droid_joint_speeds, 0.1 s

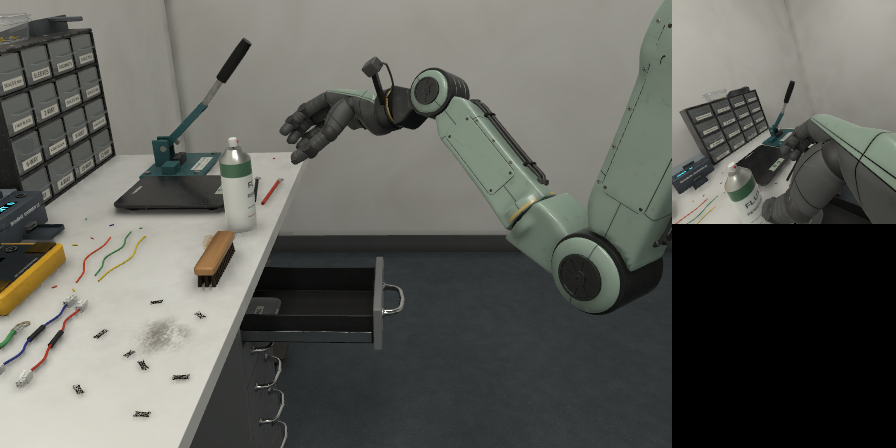R joints 52 8 116 26 -58 37, 558 -390 422, 82 14 -55, 29 -94 18, 74, tips 20 10 149, 27 102 150, 5 103 150, -16 103 145. Torso joints 549. Camera 390 622 709, 10 -91 -40, -100 -9 -4

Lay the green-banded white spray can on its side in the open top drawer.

[-0.31, -0.33, -0.01, -0.59, 0.62, 0.98, 0.36, 0.000, 0.000, 0.000, 0.000, 0.000, 0.000, 0.000, 0.000, 0.000, 0.000, 0.000, 0.000, 0.000]
